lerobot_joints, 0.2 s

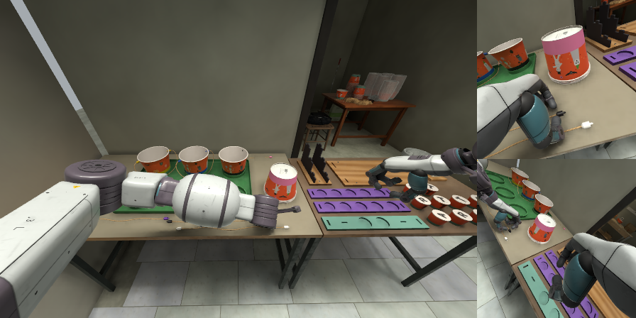R joints 65 95 -41 116 99 -49 -10, 590 -482 1023, 0 0 -100, 87 50 0, 9, tips 24 37 133, 26 80 135, 8 54 93. L joints 103 22 -104 112 32 -75 116, 638 -136 807, 0 -25 -97, -99 -13 3, 10, tips 24 -37 133, 26 -79 136, 9 -54 93. Torso joints 442. Base. Head 0 35. Camera 223 0 1414, 82 0 -57, 0 -100 0
{"right_j1.pos": 64.5, "right_j2.pos": 95.4, "right_j3.pos": -40.5, "right_j4.pos": 115.7, "right_j5.pos": 98.7, "right_j6.pos": -49.2, "right_j7.pos": -10.2, "right_grip.pos": 8, "right_thumb_x.pos": 24.1, "right_thumb_y.pos": 37.3, "right_thumb_z.pos": 133.1, "right_index_x.pos": 26.2, "right_index_y.pos": 80.0, "right_index_z.pos": 135.0, "right_middle_x.pos": 8.5, "right_middle_y.pos": 54.2, "right_middle_z.pos": 93.1, "left_j1.pos": 103.2, "left_j2.pos": 21.7, "left_j3.pos": -103.9, "left_j4.pos": 111.6, "left_j5.pos": 32.1, "left_j6.pos": -75.3, "left_j7.pos": 115.8, "left_grip.pos": 8, "left_thumb_x.pos": 24.4, "left_thumb_y.pos": -36.8, "left_thumb_z.pos": 133.3, "left_index_x.pos": 26.4, "left_index_y.pos": -79.2, "left_index_z.pos": 135.6, "left_middle_x.pos": 8.5, "left_middle_y.pos": -54.5, "left_middle_z.pos": 92.8, "t1.pos": 441.5, "forward.pos": 0.0, "left.pos": 0.0, "turn_left.pos": 0.0, "pan.pos": 0.1, "tilt.pos": 35.0}

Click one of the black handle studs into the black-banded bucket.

{"right_j1.pos": 64.5, "right_j2.pos": 95.4, "right_j3.pos": -40.5, "right_j4.pos": 115.7, "right_j5.pos": 98.7, "right_j6.pos": -49.2, "right_j7.pos": -10.2, "right_grip.pos": 8, "right_thumb_x.pos": 24.1, "right_thumb_y.pos": 36.9, "right_thumb_z.pos": 132.8, "right_index_x.pos": 26.2, "right_index_y.pos": 79.9, "right_index_z.pos": 134.8, "right_middle_x.pos": 8.4, "right_middle_y.pos": 54.2, "right_middle_z.pos": 92.7, "left_j1.pos": 102.9, "left_j2.pos": 21.1, "left_j3.pos": -103.8, "left_j4.pos": 111.0, "left_j5.pos": 31.9, "left_j6.pos": -75.3, "left_j7.pos": 115.7, "left_grip.pos": 8, "left_thumb_x.pos": 24.5, "left_thumb_y.pos": -37.5, "left_thumb_z.pos": 132.5, "left_index_x.pos": 26.4, "left_index_y.pos": -79.4, "left_index_z.pos": 135.5, "left_middle_x.pos": 8.5, "left_middle_y.pos": -54.5, "left_middle_z.pos": 92.8, "t1.pos": 441.5, "forward.pos": 0.0, "left.pos": 0.1, "turn_left.pos": 0.0, "pan.pos": 0.1, "tilt.pos": 35.0}
